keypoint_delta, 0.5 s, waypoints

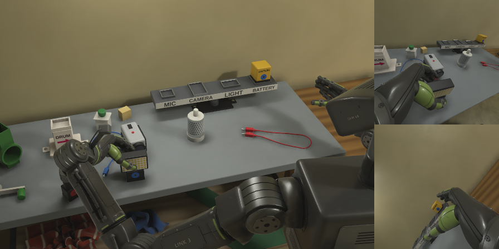R 404 765 1158, -93 -17 33, 35 -11 93, 96, tips 15 -12 123, 21 106 124, 4 106 125, -13 107 122, -28 104 102. L -162 849 942, 69 71 15, 21 -1 -98, 60, tips 15 -9 124, 21 -85 126, 4 -84 125, -12 -85 122, -28 -85 110. Base. Camera 926, 0 61 79, 100 0 0

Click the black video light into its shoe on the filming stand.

R500500500500500500500500500 L502508500497501516504500484t500492500i501509500m500510500r500510500l500506500
